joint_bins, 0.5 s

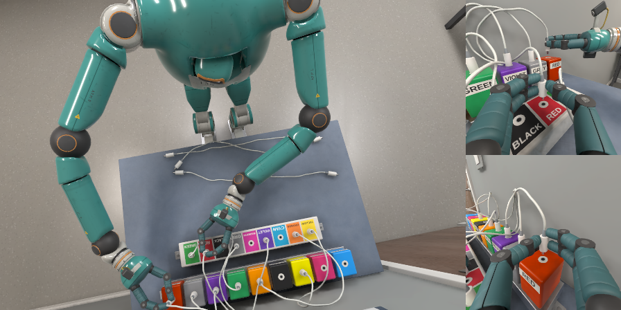R joints 80 56 -85 50 47 41 129, 762 -259 149, 76 65 0, 64 -76 10, 6, tips 0 -11 145, 12 11 146, -12 13 147. L joints 75 21 -74 69 121 29 28, 657 -139 90, 77 -64 0, -64 -76 -10, 7, tips 0 11 145, 12 -12 146, -12 -14 146. Torso joints 437. Base. Camera 618 -48 992, -26 5 -97, 18 98 0

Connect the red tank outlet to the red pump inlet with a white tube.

124 123 130 122 129 130 125 0 128 128 128 128 128 128 128 128 128 125 124 129 120 115 127 139 0 128 128 128 128 128 128 128 128 128 128 128 128 128
